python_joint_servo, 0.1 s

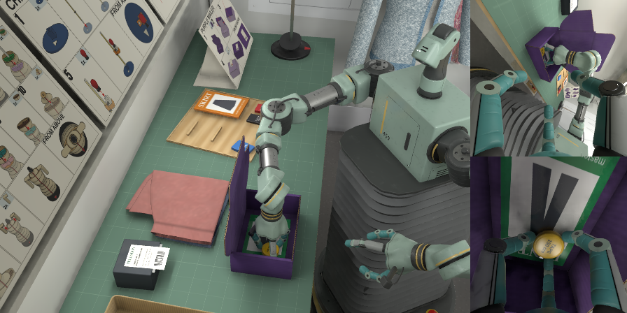R joints 87 0 -98 70 -121 98 86, 531 64 27, 0 0 -100, -69 72 0, 49, tips 0 -33 146, 28 16 146, -29 16 146. L joints 64 95 -58 122 -60 56 -29, 398 307 242, 40 -75 -53, 71 -11 70, 80, tips 0 48 147, 41 -24 147, -41 -24 147. Torso joints 255. Base. Camera 961 969 1286, -25 -70 -67, -93 36 -2
right.servo_j([1.515, -0.002, -1.703, 1.213, -2.104, 1.711, 1.507])
right.gripper.move(0.049)
right.move_thumb(0.000, -0.033, 0.146)
right.move_index(0.028, 0.016, 0.146)
right.move_middle(-0.029, 0.016, 0.146)
left.servo_j([1.119, 1.666, -1.016, 2.133, -1.054, 0.979, -0.500])
left.gripper.move(0.080)
left.move_thumb(0.000, 0.048, 0.147)
left.move_index(0.041, -0.024, 0.147)
left.move_middle(-0.041, -0.024, 0.147)
torso.move(0.255)
base.move(0.000, 0.000, 0.000)

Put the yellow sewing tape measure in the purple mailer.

right.servo_j([1.548, 0.004, -1.694, 1.230, -2.089, 1.737, 1.502])
right.gripper.move(0.055)
right.move_thumb(0.000, -0.036, 0.146)
right.move_index(0.031, 0.018, 0.146)
right.move_middle(-0.032, 0.018, 0.146)
